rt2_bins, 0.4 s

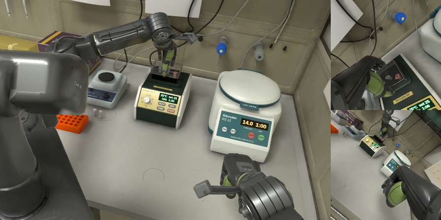R 430 -15 146, 14 24 -96, 54 80 28, 0, tips 21 44 81, 18 48 125, 6 44 74, -10 40 66, -23 39 60. L 564 476 173, 1 1 -100, -73 -68 -1, 66, tips 15 -7 124, 21 -87 125, 4 -88 125, -12 -87 121, -28 -86 109. Camera 50 -281 685, 45 65 -61, 86 -51 9

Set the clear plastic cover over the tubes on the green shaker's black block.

0 128 128 128 128 128 128 255 128 128 128 128 128 128 128 128 128 128 128 128 128 128 128 128 128 124 128 128 128 120 128 128 128 128 128 128 128 128 128 128 128 128 128 128 128
